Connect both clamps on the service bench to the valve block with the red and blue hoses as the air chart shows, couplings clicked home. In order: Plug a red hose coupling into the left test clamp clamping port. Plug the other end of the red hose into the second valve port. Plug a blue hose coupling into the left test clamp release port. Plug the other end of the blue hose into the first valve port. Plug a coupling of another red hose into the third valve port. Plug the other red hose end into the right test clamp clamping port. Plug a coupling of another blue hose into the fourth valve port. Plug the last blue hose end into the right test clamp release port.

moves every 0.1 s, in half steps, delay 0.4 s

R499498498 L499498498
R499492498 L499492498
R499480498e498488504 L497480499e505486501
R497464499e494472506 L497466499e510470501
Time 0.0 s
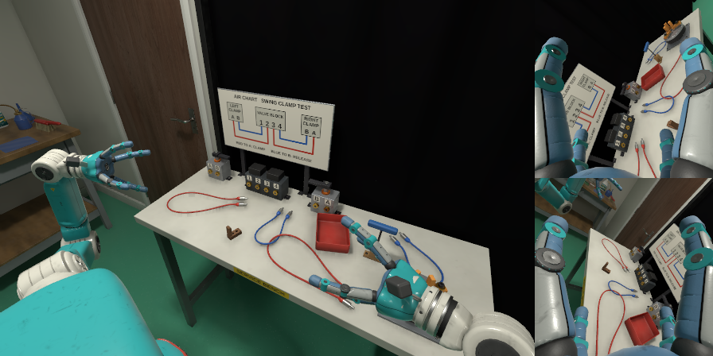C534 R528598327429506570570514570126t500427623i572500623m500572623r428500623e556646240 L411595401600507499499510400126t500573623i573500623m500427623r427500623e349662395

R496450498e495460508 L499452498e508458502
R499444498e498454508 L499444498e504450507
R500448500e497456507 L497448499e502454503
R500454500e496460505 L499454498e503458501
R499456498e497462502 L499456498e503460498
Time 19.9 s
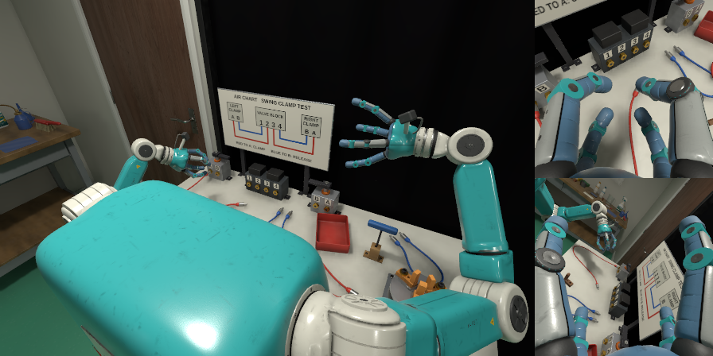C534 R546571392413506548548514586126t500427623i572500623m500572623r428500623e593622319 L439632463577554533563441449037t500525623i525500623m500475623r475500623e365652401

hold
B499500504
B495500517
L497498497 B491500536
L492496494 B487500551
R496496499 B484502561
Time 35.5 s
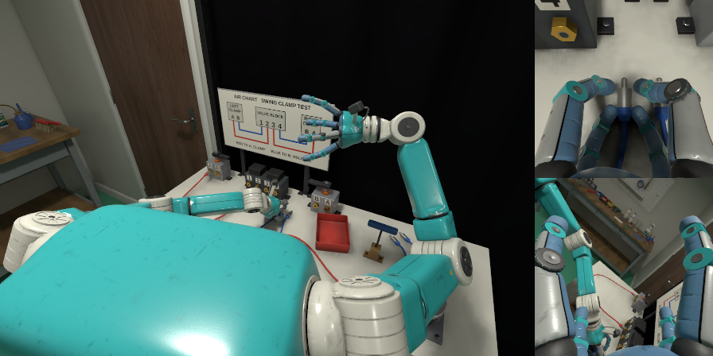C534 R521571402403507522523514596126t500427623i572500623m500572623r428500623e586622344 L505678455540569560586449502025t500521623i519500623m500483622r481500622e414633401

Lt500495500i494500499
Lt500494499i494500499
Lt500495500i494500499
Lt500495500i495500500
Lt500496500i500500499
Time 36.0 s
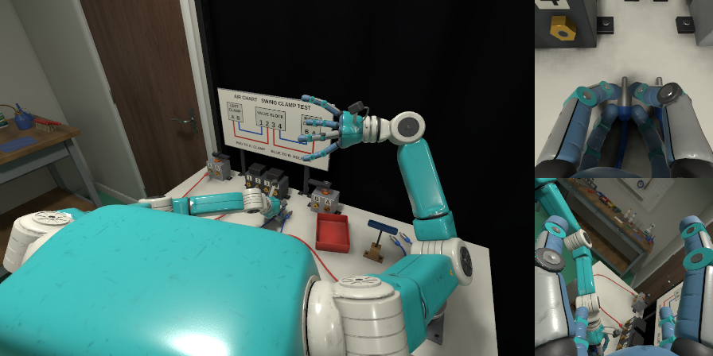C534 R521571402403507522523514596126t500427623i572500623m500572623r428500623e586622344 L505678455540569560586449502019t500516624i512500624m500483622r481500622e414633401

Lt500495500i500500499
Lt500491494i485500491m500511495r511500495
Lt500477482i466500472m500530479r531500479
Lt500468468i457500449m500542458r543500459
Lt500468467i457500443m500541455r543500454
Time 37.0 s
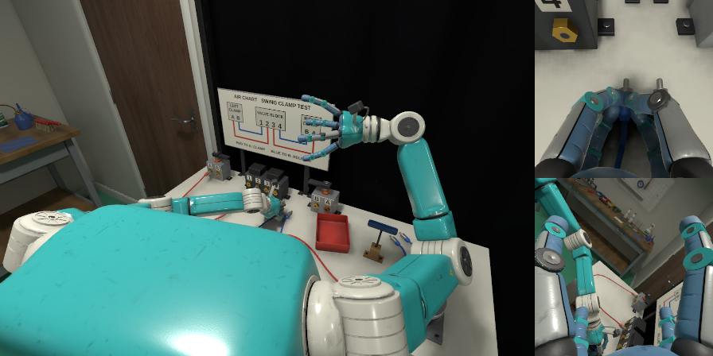C534 R521571402403507522523514596126t500427623i572500623m500572623r428500623e586622344 L505678455540569561586449501005t500504620i505500622m500486621r484500621e413633401

L498462500
L498436500t500474476i460500453m500538462r539500463
L492412502502500498500t500478481i464500463m500534471r535500472
L488394504504500498500t500479482i465500464m500533472r534500473
L484382508506500498500
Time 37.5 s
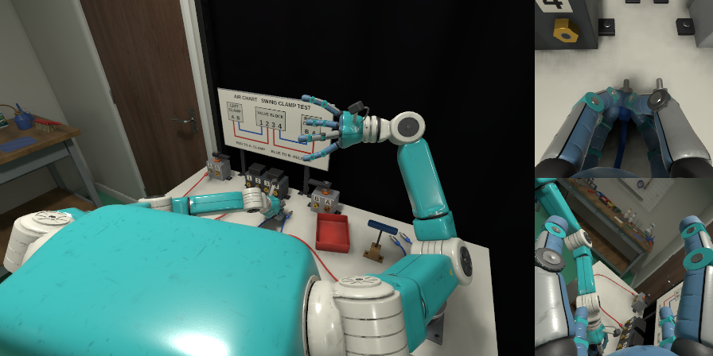C534 R521572402403506522523514596126t500427623i572500623m500572623r428500623e586622344 L504676455540569560586449502004t500504620i504500622m500486621r484500621e413631402

L482378510506500496500
L480378510506500496500
L476378512506500496500
L466380515508500496500
L456386519508500494500
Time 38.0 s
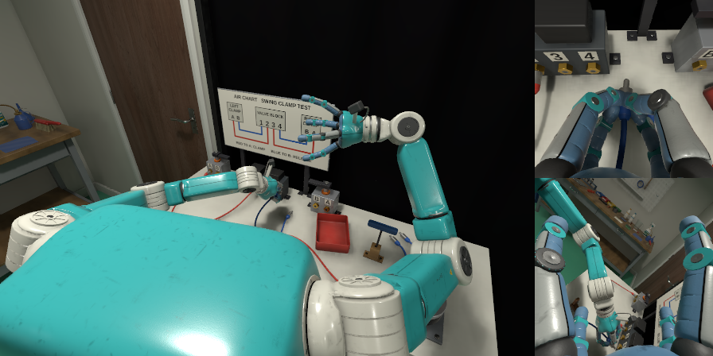C534 R521571402403506522523514596126t500427623i572500623m500572623r428500623e586622344 L502654456541567562585448501004t500504620i504500622m500486621r484500621e409623408

L441396525510498494500
L425410533512498492500
L409430540512498492500
L399450544512498492500
L393460546512498492500
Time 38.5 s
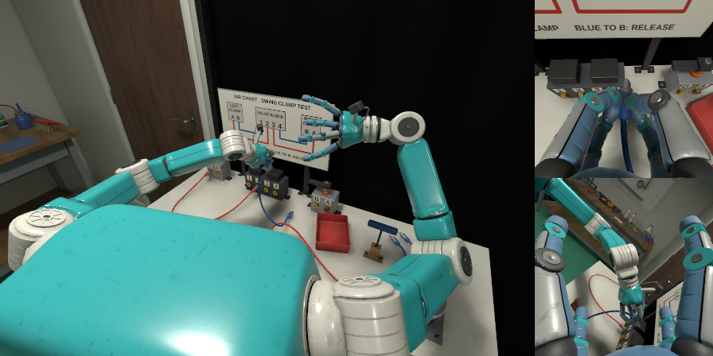C534 R521571402403506522523514596126t500427623i572500623m500572623r428500623e586622344 L494622460543561566583444497004t500504620i504500622m500486621r484500621e401609413

L391464548512498492500
L393464548510498494500
L393466546508500496500
L395480548506500496500
L395500550506498498500
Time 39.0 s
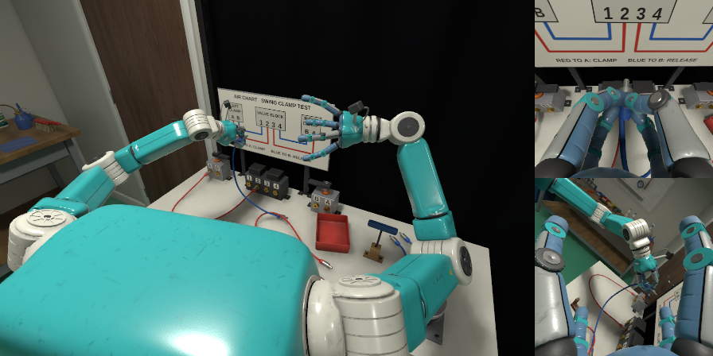C534 R521571402403506522523514596126t500427623i572500623m500572623r428500623e586622344 L467604472546550573579439492004t500504620i504500622m500486621r484500621e374603411

L413540544502498500500
L435578539498498502500
L457602531494498502500
L472610523492498504500
L482616518492500506500
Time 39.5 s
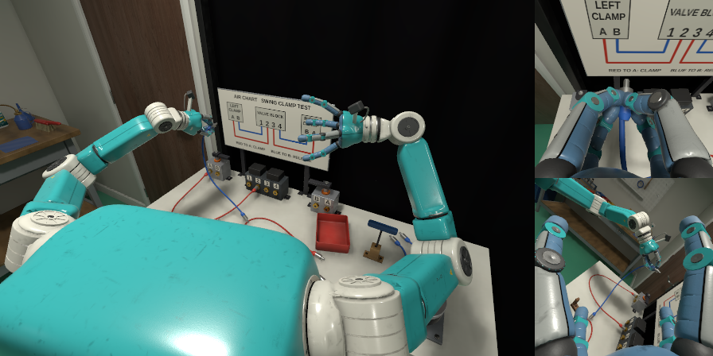C534 R521571402403506522523514596126t500427623i572500623m500572623r428500623e586622344 L438601485547544577577437489004t500504620i504500622m500486621r484500621e356603404

L490616516492500506500
L494618518492500506500
L496616520492498504500
L498612520492498504500
L500606524494500504500
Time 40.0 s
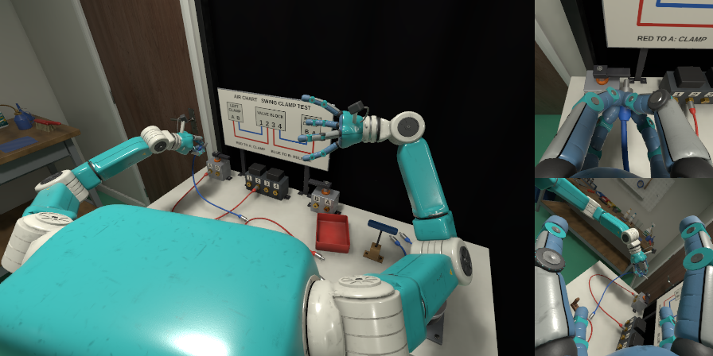C534 R521571402403507522523514596126t500427623i572500623m500572623r428500623e586622344 L429630493545550574579439494004t500504620i504500622m500486621r484500621e355615401

L503588526496500504500
L507568526496498504500t500477480i463500461m500535469r536500470
L510542522t500474476i461500454m500538463r539500464
L510522516t500477480i463500461m500535469r536500470
L506508510
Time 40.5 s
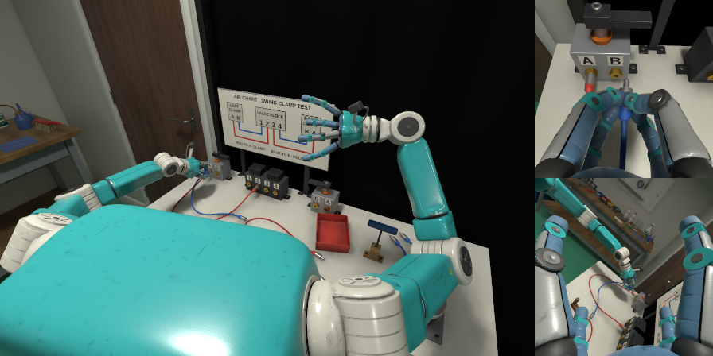C534 R521571402403507522523514596126t500427623i572500623m500572623r428500623e586622344 L428662499543557570581442498004t500504620i504500622m500486621r484500621e364625402

Lt500479482i465500464m500533472r534500473
hold
hold
hold
hold
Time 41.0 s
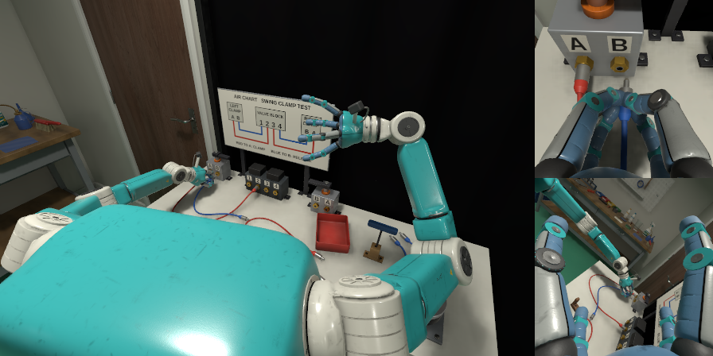C534 R521571402403507522523514596126t500427623i572500623m500572623r428500623e586622344 L430671504542559569582443499004t500504620i504500622m500486621r484500621e372627404

hold
hold
hold
L496496504500496500500
L496496508500492500500
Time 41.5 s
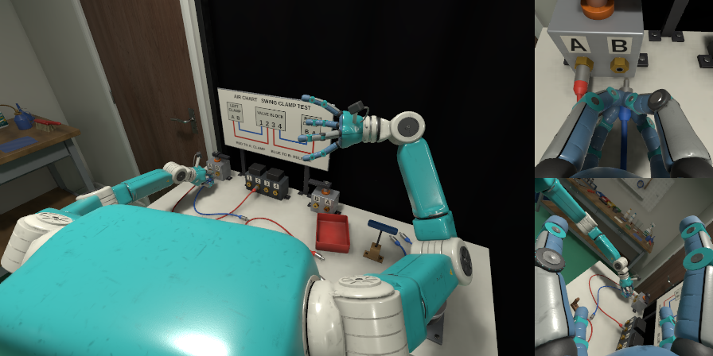C534 R521571402403507522523514596126t500427623i572500623m500572623r428500623e586622344 L430670504542559569582443499004t500504620i504500622m500486621r484500621e372627404

L500498510500492500500
L502498508498494500500
hold
hold
hold
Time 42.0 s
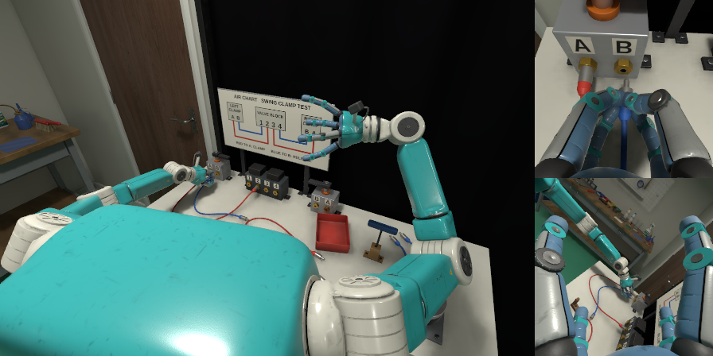C534 R521571402403507522523514596126t500427623i572500623m500572623r428500623e586622344 L430670505539559571582443502004t500504620i504500622m500486621r484500621e373627404

hold
L498498500
L498498502502500500500
L502496504
L504496506
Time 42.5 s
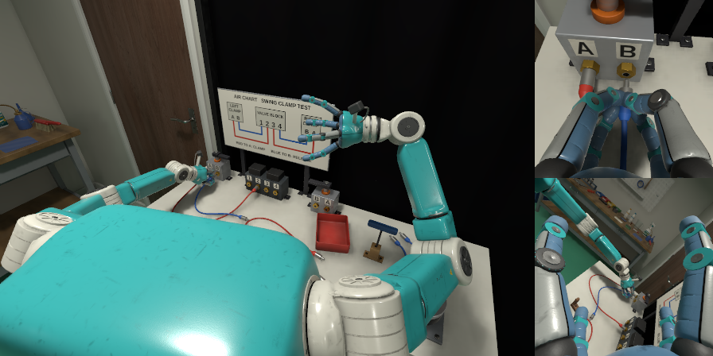C534 R521571402403507522523514596126t500427623i572500623m500572623r428500623e586622344 L430670506538560571582443504004t500504620i504500622m500486621r484500621e375626405

L506496508
L508496508
L508496508
L506496508t500477480i463500461m500535469r536500470
L508496510t500474476i461500454m500538463r539500464
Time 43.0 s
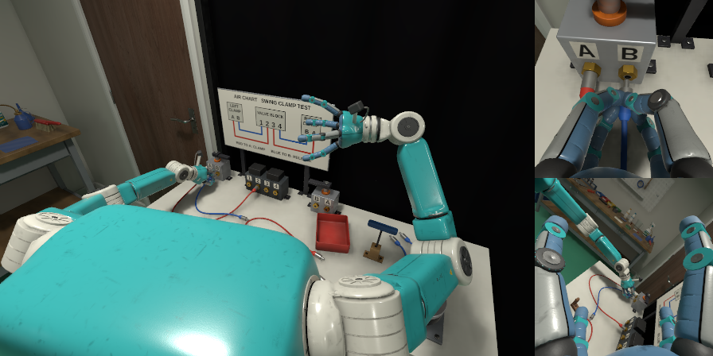C534 R521571402403507522523514596126t500427623i572500623m500572623r428500623e586622344 L430671508538559571582443504004t500504620i504500622m500486621r484500621e377626406

L510496514t500472473i459500448m500540458r541500459
L510496512t500471470i459500444m500541454r542500455
L512496514
L516496518t500471471r542500456
L518496520
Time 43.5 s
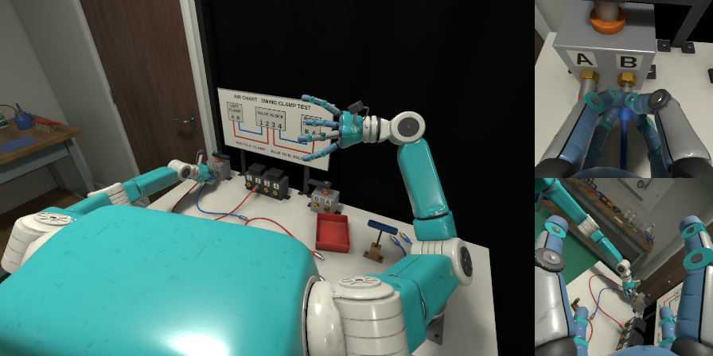C534 R521571401403507522523514596126t500427623i572500623m500572623r428500623e586622344 L432670509538559571582443504004t500504620i504500622m500486621r484500621e380625407

L502500502500500500500
L502498500
hold
hold
hold
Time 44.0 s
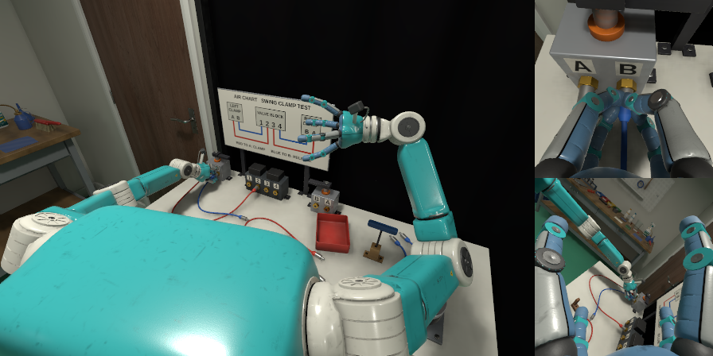C534 R520571401403507522523514596126t500427623i572500623m500572623r428500623e586622344 L433670511538560571582444504004t500504619i504500622m500486621r483500621e384624408

hold
L502498500502500498500
L500496498t500476478i462500455m500537463r539500464
Lt500497494i482500482m500517487r519500487
Lt500524503i513500498m500488500r491500500
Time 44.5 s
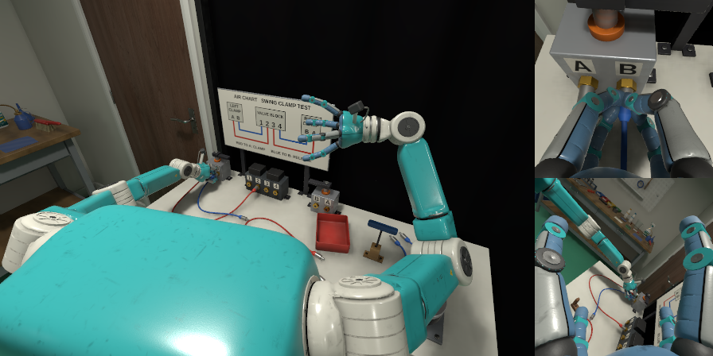C534 R521571402403507522523514596126t500427623i572500623m500572623r428500623e586622344 L433670511538560571582443504004t500504619i504500622m500486621r484500621e383624408

L500494496t500529504i531500501m500478502r481500502
Lt500528504m500475502r478500502
L496496496m500481502r483500502
L494484492i511500501m500493501r493500501
L490468484t500502500r499500500
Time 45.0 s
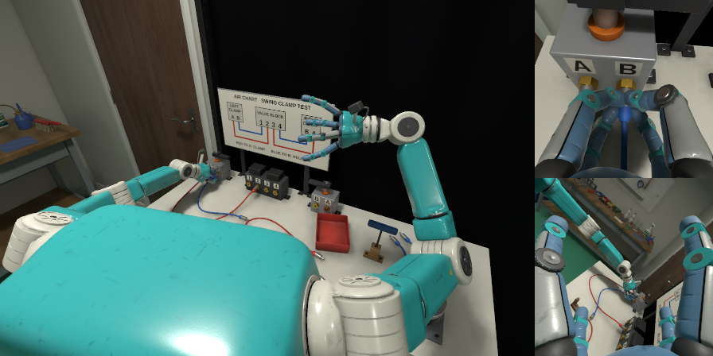C534 R521571402403506522523514596126t500427623i572500623m500572623r428500623e586622344 L433670510538559571582443504028t500520622i512500619m500479621r478500621e382625407

L485448472
L483432462500502500500m500501500r502500500
L489420448500514502500m500501500r501500500
L497420434498526502500
L515442432498538502500
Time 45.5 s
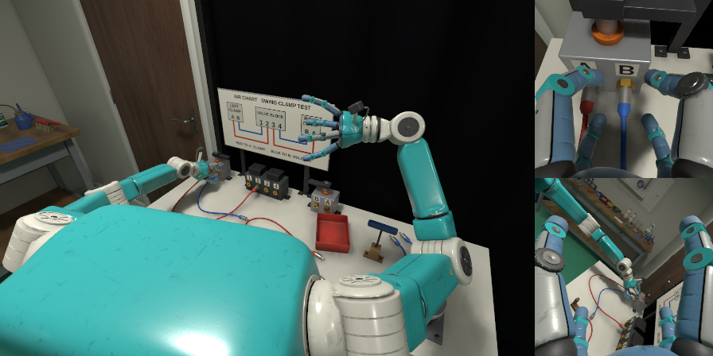C534 R521572402403506522523514596126t500427623i572500623m500572623r428500623e586622344 L431664507538559571582443504059t500536623i535500623m500463623r463500623e374623406

L533472435498548502500
L541490441498552504500
L541496445498552504500
L541494447500552504500
L541496447500552504500
